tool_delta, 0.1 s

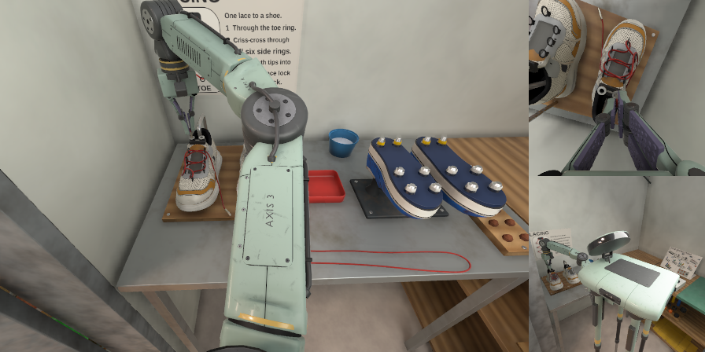R -209 324 581, 0 100 0, -94 0 -34, 3. Base. Head -17 41. Camera 516, 0 66 75, 100 0 0

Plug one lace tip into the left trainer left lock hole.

R500500502500500500497 B500500500
